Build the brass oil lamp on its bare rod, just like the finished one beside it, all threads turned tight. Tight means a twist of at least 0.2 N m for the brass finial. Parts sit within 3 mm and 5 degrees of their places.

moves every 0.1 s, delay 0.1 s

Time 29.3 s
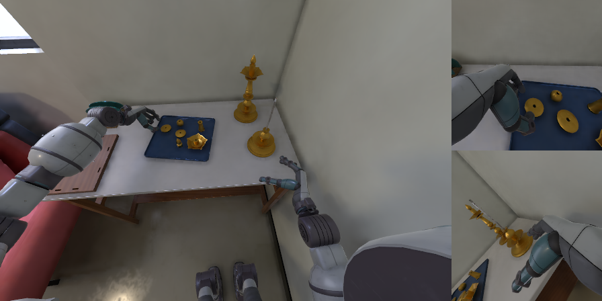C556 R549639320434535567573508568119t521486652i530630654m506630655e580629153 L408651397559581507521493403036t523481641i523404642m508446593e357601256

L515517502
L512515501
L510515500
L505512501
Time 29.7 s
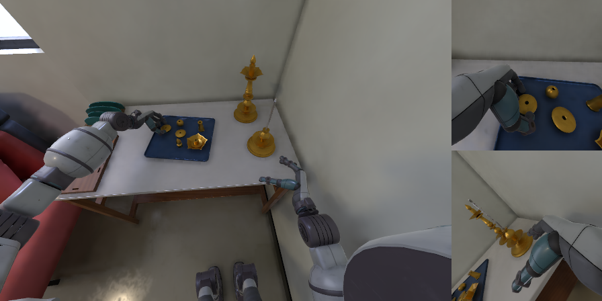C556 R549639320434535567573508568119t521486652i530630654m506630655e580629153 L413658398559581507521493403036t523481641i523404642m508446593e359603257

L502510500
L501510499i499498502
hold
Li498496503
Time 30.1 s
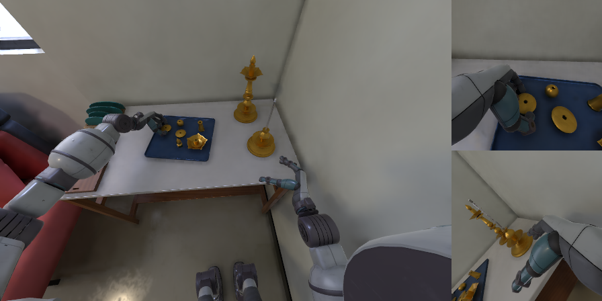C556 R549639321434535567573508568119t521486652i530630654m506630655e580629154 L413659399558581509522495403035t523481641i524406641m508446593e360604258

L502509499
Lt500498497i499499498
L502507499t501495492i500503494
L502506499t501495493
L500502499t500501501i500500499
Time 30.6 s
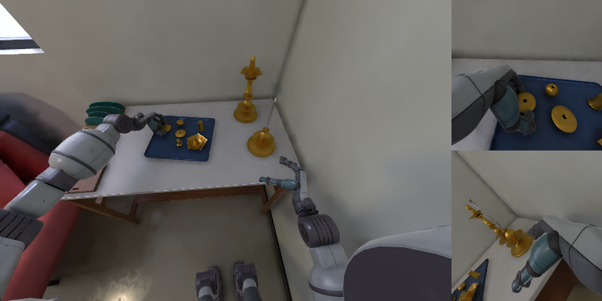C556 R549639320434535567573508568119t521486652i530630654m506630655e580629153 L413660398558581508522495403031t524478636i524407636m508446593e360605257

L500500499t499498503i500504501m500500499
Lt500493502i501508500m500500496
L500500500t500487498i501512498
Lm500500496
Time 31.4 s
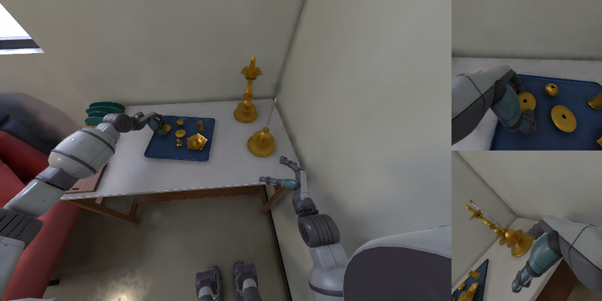C556 R549639320434535567573508568119t521486652i530630654m506630655e580629153 L413659398558581507522493403029t524476637i525409636m508446585e360604257

L500494500
L500488500i501509498m501500496
L500479500
L502472499
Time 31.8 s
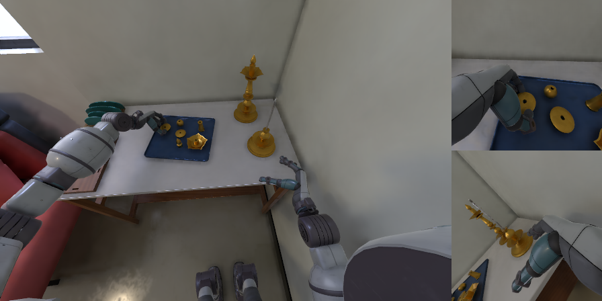C556 R549639320434535567573508568119t521486652i530630654m506630655e580629153 L414655398559581507522493403028t523476637i525410636m509446580e359603257

L512466497500501500500m500498498
L525464495499502500500
L537465493499503500500e498492508
L544468492499503500500e501494510
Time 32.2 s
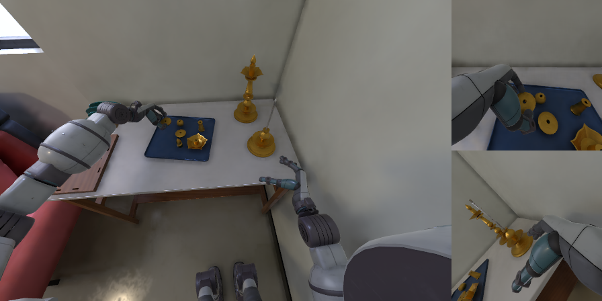C556 R549639321434535567573508568119t521486652i530630654m506630655e581629153 L420643397559581506520493402029t523476637i525410636m509444578e358600258

L547470490499503500500
L547470490499503500500
L547470490499504500500
L547470490499504500500
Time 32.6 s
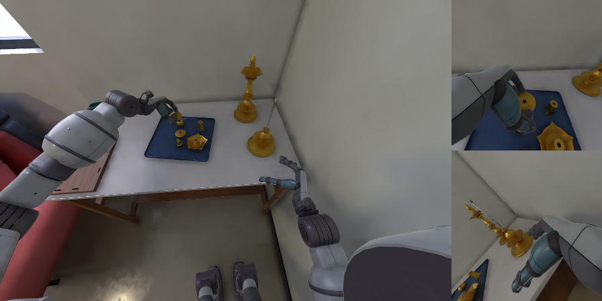C556 R549639320434535567573508568119t521486652i530630654m506630655e580629153 L439631392559581503516492402029t523476637i525409636m509444578e359599262

L547469491499504500500
L546470490498504501500
L547470490e514496524
L547470490499503500500e515495525
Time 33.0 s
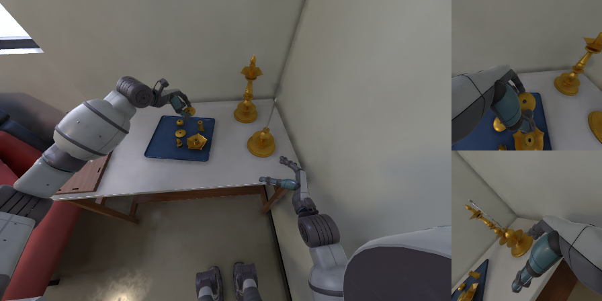C556 R549639320434535567573508568119t521486652i530630654m506630655e580629153 L459619388558581498511490401029t523476637i525410636m509444578e364599270

L547470490499504500500e517496526
L547470490499504500500e520496528
L547470491499504500500e522495529
L547470491499504500500e524494529
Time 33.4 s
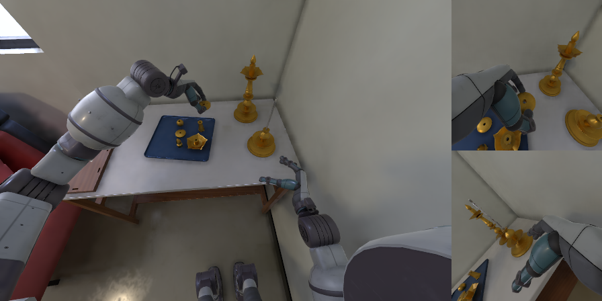C556 R549639320434535567573508568119t521486652i530630654m506630655e580629153 L478606384558581495507489401029t523476637i525409636m509444578e371597280

L547469491499503500500e526492530
L547470490499503501500
L548472489499504501500
L549473489499504500500
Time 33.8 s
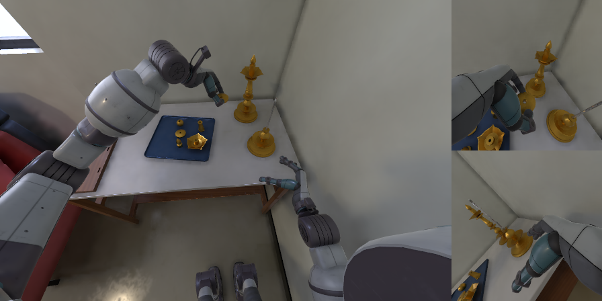C556 R549639320434535567573508568119t521486652i530630654m506630655e580629153 L500593379557582490501487401029t523476637i525409636m509444578e385594295

L550476490499503500500
L551479490499503500500t502488496i501508498
L553484489499504500500e538490526
L554487489499504500500e538490524
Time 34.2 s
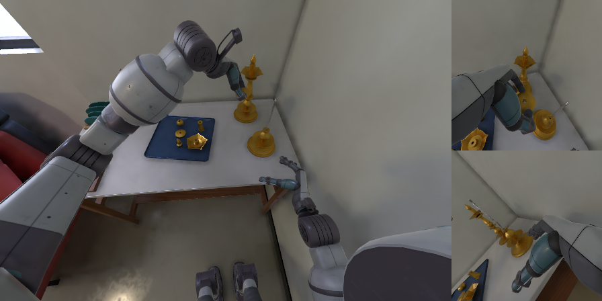C556 R549639320434535567573508568119t521486652i530630654m506630655e580629153 L519585375556582487497486401029t523476637i525409636m509444578e396592304

L553492489499504501500
L551495489499503500500
L543498490499503500500
L532499493
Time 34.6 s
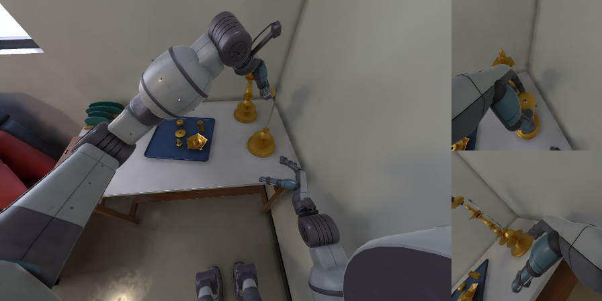C556 R549639320434535567573508568119t521486652i530630654m506630655e580629153 L540583370555582482492484402029t524476637i525409636m509444578e412589313

L516499497500501500500
L505500498
hold
hold
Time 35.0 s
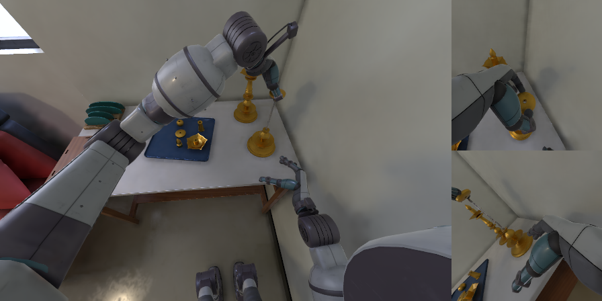C556 R549639320434535567573508568119t521486652i530630654m506630655e580629153 L546583369554582481491484402029t524476637i525409636m509444578e419589315

L500502500
L500505500
L500508500
L500507501
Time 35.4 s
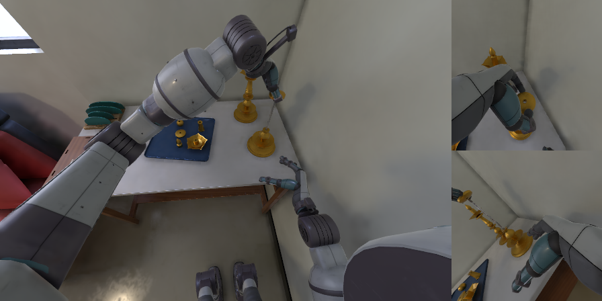C556 R549639320434535567573508568119t521486652i530630654m506630655e580629153 L546584369555582481491484402029t524476637i525409636m509444578e419590315

L500507500
L500507500
hold
hold
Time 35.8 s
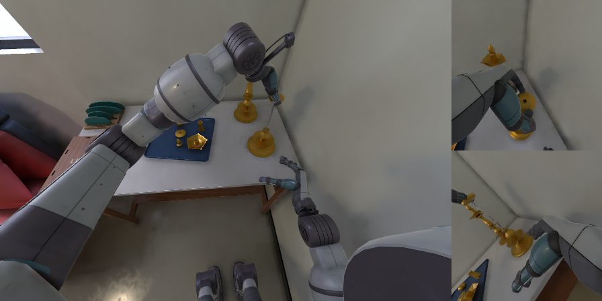C556 R549639320434535567573508568119t521486652i530630654m506630655e580629153 L547588369555582481491484402029t524476637i525409636m509444578e419591314

hold
hold
L499510500e496503498
L500523500e495509494
L500537500e495518489
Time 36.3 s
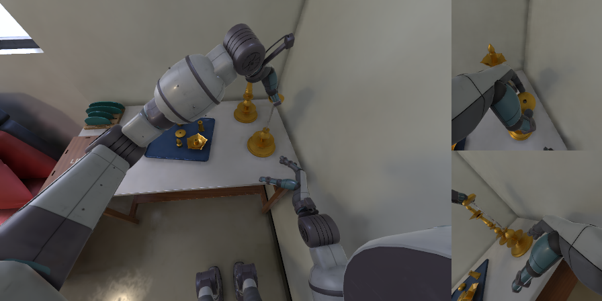C556 R549639320434535567573508568119t521486652i530630654m506630655e580629153 L547590369554582481491484402029t524476637i525409636m509444578e418593312

L499542500e495521486
L499547500e495523484
L500547500e496522483
L500547500e497522484
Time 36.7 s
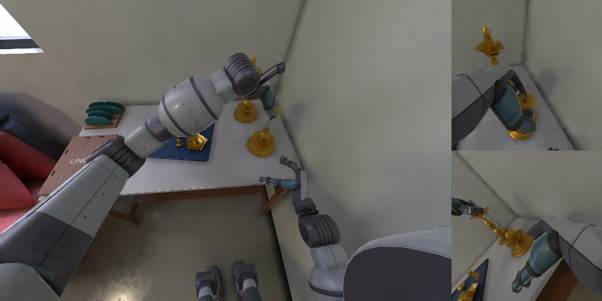C556 R549639320434535567573508568119t521486652i530630654m506630655e580629153 L547605369554582481491484402029t524476637i525409636m509444578e416600308

L500544500e498520485
L499538500e498516487
L500527500e499511490
L500519500e499507494
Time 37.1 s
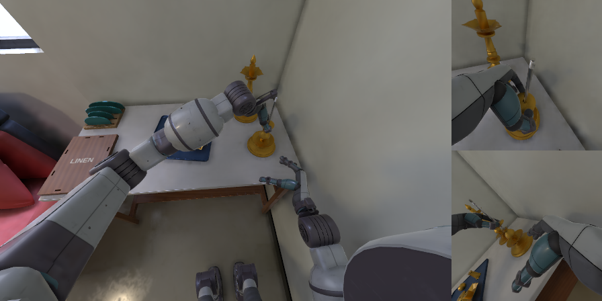C556 R549639320434535567573508568119t521486652i530630654m506630655e580629153 L547624369554582481491483402029t524476637i525409636m509444578e416608302

L499514500
L499505500
hold
hold
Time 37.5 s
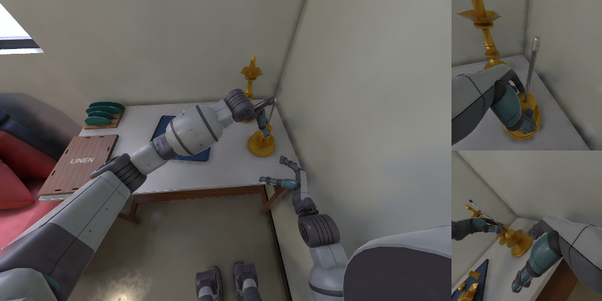C556 R549639321434535567573508568119t521486652i530630654m506630655e580629153 L547629369555582482491484402029t525476637i525409635m509444578e415610300

L500504500i501507500
Lt500491501i499503506m500501501
Lt501503512i497489516m500501504
Lt499520517i497470517m500501507
Lt496533513i498467509m499499509
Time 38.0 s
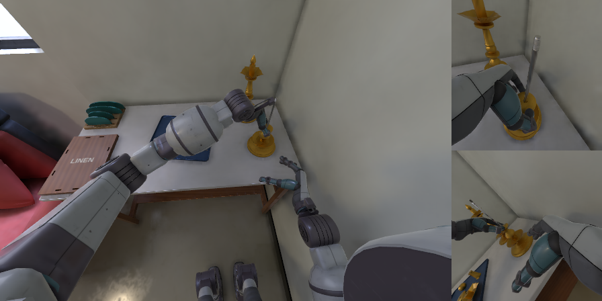C556 R549639321434535567573508568119t521486652i530630654m506630655e581629153 L547629369555582481491484402030t526476640i523406644m509445580e415610300

Lt498530504i500475501m499500508
Lt498517499m500500504
Lm500500504
Lt498503499m500500504
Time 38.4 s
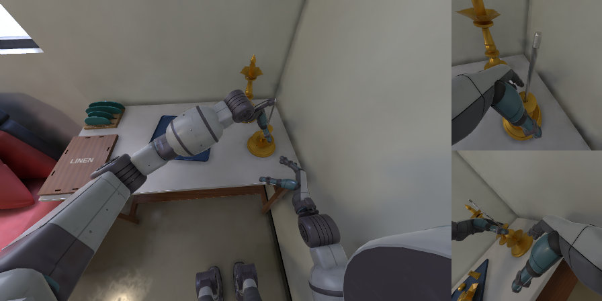C556 R549639320434535567573508568119t521486652i530630654m506630655e580629153 L547630369554582481491484402082t523510653i521371653m508445589e415610300

Lt499502499m500500505
Lm500501504
Lm500501504
hold
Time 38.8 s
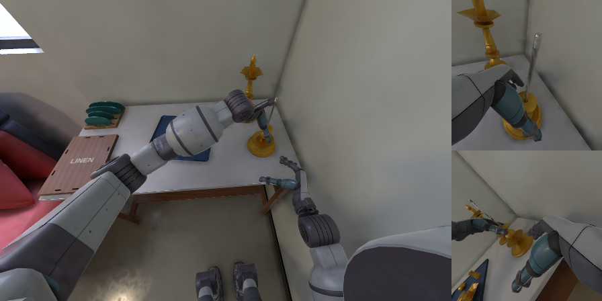C556 R549639320434535567573508568119t521486652i530630654m506630655e580629153 L546630369554582482491484402085t522513652i521370653m509446593e415610300

hold
hold
hold
hold
Lm500499501
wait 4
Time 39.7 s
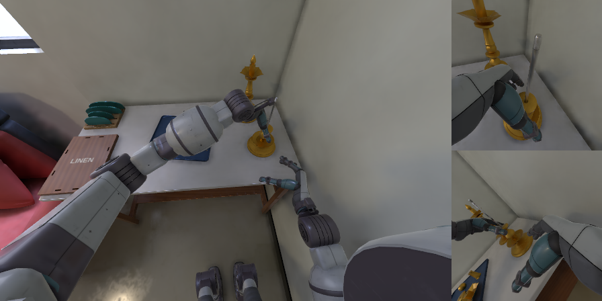C556 R549639320434535567573508568119t521486652i530630654m506630655e580629153 L546630369554582482491484402085t522514652i521370653m508445593e415610300

hold
Lm499499501
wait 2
L496493501t500491502i500510502m500500501
L491484503t500488502i500513502m501500500
L485475506t500486501i500514501
L481473506t500488500i500511500
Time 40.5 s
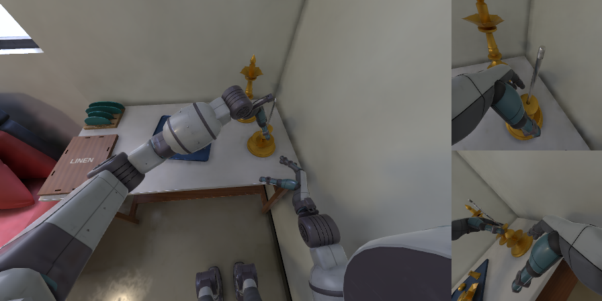C556 R549639320434535567573508568119t521486652i530630654m506630655e580629153 L544625370554582482491484402070t522504653i521381655m508445593e414609300

L471474508500497500500t500490500i500510500
L461480510500494500500t500495500i500505500e472488496
L452493511501491501500t500495500i500504500
L448505512502488501500t499495500i500505500m500500499
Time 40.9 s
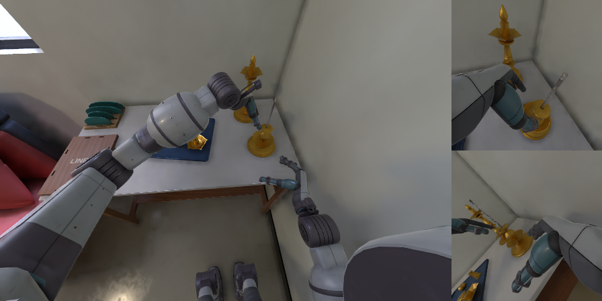C556 R549639320434535567573508568119t521486652i530630654m506630655e580629153 L531616374555582485497484401054t522493653i522392654m509445593e406604301

L446515511502486501500t499500500i500501500m499500500
L447515511502486500500t500499500i500501500e468507475
L447514511503486501500i500499500m500500501e469504475
L447515511503486501500e472504475
